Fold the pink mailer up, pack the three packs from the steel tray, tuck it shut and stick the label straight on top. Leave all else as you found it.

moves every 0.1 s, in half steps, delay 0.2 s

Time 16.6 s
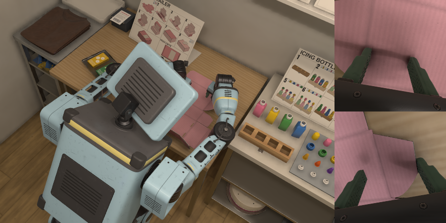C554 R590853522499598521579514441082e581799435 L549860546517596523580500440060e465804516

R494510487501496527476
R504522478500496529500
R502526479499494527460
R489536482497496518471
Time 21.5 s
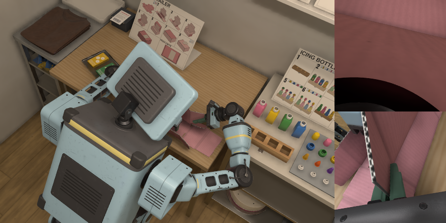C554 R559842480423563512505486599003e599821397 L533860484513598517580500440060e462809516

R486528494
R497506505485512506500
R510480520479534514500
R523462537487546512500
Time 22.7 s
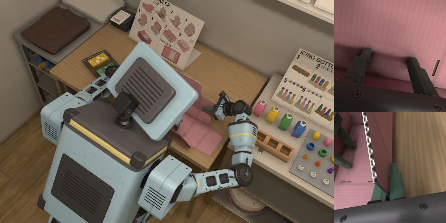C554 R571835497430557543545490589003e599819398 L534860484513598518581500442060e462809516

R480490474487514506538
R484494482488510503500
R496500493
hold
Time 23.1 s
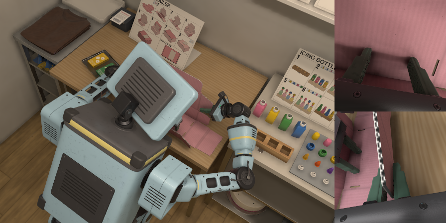C554 R568833493431556545552497585018e600819394 L534860484513598518581500442060e462809516

R504504501498502501511 L496524495
R513506502494518495500 L498508494
R526510503487536489509 L496488499
R532510501483546486500 L476482534491502507500
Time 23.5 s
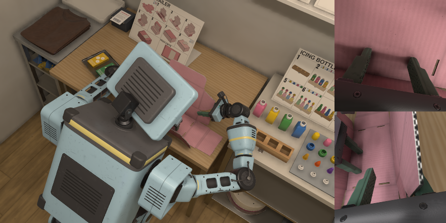C554 R568834493432558545555499584050e600819393 L534860484513598518581500442060e462809516

R532510501483548486500e513470473 L450484579483500513500
R521508502488532489500 L433494607478498517500
R509502502496512495500 L433498607477500515500
L453518574484500511500e445500520
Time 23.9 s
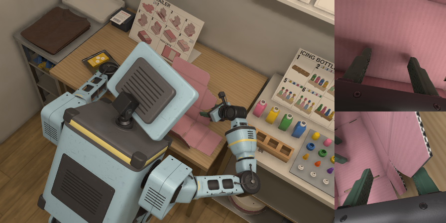C554 R574836493455569556578500562060e603815387 L526857495506599509581500441060e455807520

R500502500500500500500 L480538533
L498534507
R500500500
hold
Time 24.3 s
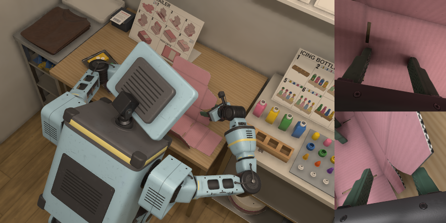C554 R575836493458570557580500560060e603813387 L518861508500600500581500441060e443808525

hold
hold
hold
R501504502
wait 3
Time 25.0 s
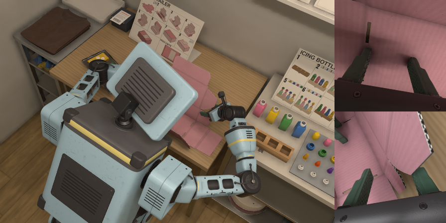C554 R575836493458570557580499560060e603813387 L518861508500600500581500441060e443808525

R500526508
R502552516
R504564520498498501500
R501558512
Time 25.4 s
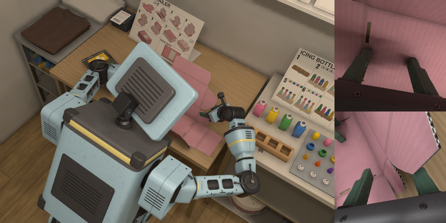C554 R574840494458570557580499560060e603814387 L518861508500600500581500441060e443808525

R493538475494494495500
R486516435487488489503e512482461
R473510420478482481500
R460516426471476473487
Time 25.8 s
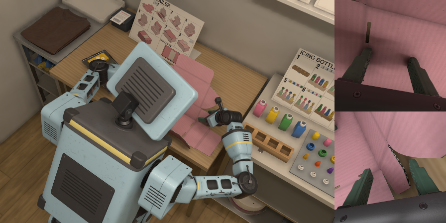C554 R574849492457573553577500563060e602819387 L518861508500600500581500441060e443808525

R445522447466472468500
R436524473462474463492
R432526503464480462500
R428522523469484465519
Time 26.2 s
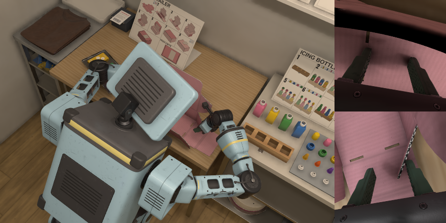C554 R564853478467590529565499576048e603814386 L518861508500600500581500441060e443808525

R436516537477492469500
R450508543485498477539e459486595
R469506538490498486500e467486568
R485504527494498493500
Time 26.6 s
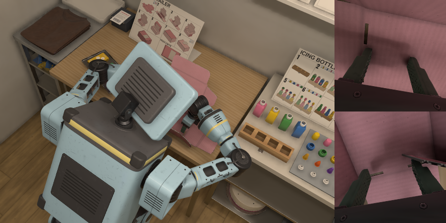C554 R551856482489599508558499581074e597811409 L518861508500600500581500441059e443808525

R494504514497500497500
R498492507
R500450500
R498408494501500502490
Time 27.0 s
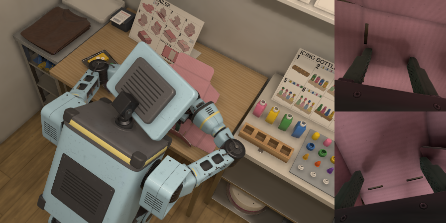C554 R547857487495600504558500581092e592810419 L518861508500600500581500441059e443808525

R492406479
R488428464502498499472
R485458446504500499500e521478471
R480482431504500499464
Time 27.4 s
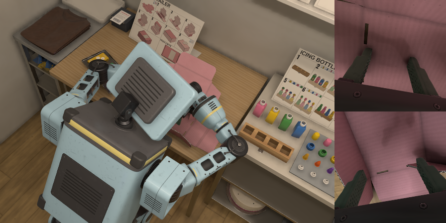C554 R546840484494600505558499581076e593803420 L518861508501600500581500441059e443808525

R478496423504500501500
R477502421504500501465
R479506421504500499500
R479512427504500499482
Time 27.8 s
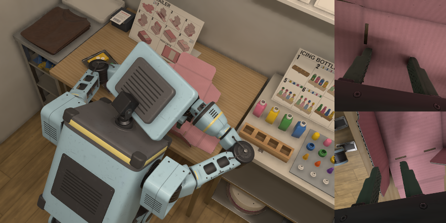C554 R542836468495599509558496581026e597800412 L518861508501600500581500441059e443808525

R483538440
R490566457501500502500
R496594472
R499604484500498500500e499550467
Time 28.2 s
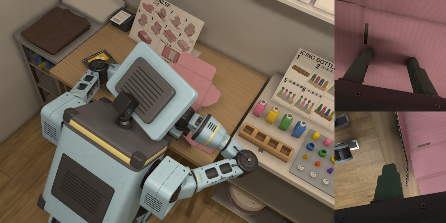C554 R538841454496599512558493581000e601803404 L518861508501600500581500441059e443808525

R502570491
R501524498500500500500
hold
hold
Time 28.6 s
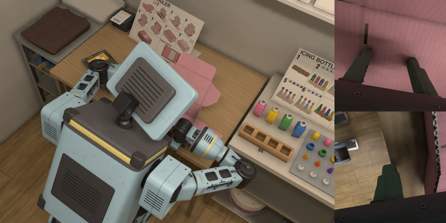C554 R537858450495599512558493581000e601813397 L518861508500600500581500441059e443808525

hold
hold
hold
R502498501
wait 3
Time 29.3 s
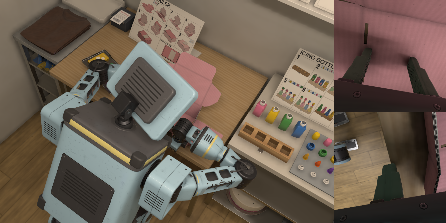C554 R537858450495599512558493581000e601813397 L518861508500600500581500441059e443808525

R536496502500498500500
R571490507500494500500
R578486519
R568484535500496500500
R550484552498498501500
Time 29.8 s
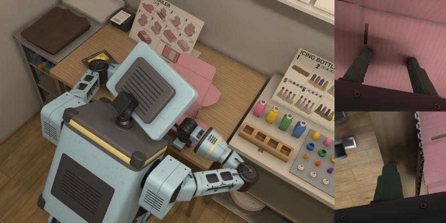C554 R545856451495599512556493582000e603811391 L518861508500600500581500441059e443808525

R529484566496500501500
R502488572492500502500
R477494573488500503500
R456504565479500508500e465498595
